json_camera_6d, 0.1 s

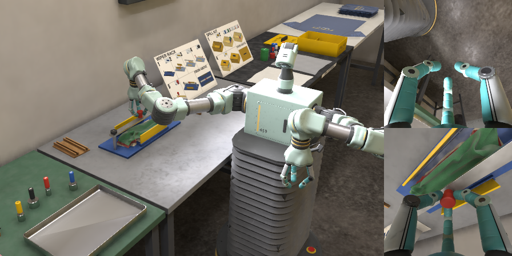R -245 -75 1985, 3 81 58, -97 -10 20, 23, tips 0 -19 146, 17 10 146, -17 10 146. L 354 188 1445, 0 88 47, 83 27 -50, 31, tips 0 23 147, 20 -12 147, -21 -12 146. Base. Camera 1822, 0 -88 -48
{"right": {"position": [-0.245, -0.075, 1.985], "rotation": [-0.226, 0.575, -0.786, -0.974, -0.105, 0.203], "gripper": 0.023, "thumb": [0.000, -0.019, 0.146], "index": [0.017, 0.010, 0.146], "middle": [-0.017, 0.010, 0.146]}, "left": {"position": [0.354, 0.188, 1.445], "rotation": [0.563, -0.392, 0.728, 0.826, 0.266, -0.496], "gripper": 0.031, "thumb": [0.000, 0.023, 0.147], "index": [0.020, -0.012, 0.147], "middle": [-0.021, -0.012, 0.146]}, "base": [0.000, 0.000, 0.000]}

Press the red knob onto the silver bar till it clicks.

{"right": {"position": [-0.246, -0.067, 1.989], "rotation": [-0.226, 0.576, -0.786, -0.973, -0.105, 0.203], "gripper": 0.008, "thumb": [0.000, -0.003, 0.138], "index": [-0.004, -0.003, 0.133], "middle": [0.002, -0.001, 0.135]}, "left": {"position": [0.354, 0.188, 1.445], "rotation": [0.563, -0.392, 0.728, 0.826, 0.266, -0.496], "gripper": 0.032, "thumb": [0.000, 0.023, 0.147], "index": [0.020, -0.012, 0.147], "middle": [-0.021, -0.012, 0.147]}, "base": [0.000, 0.000, 0.000]}
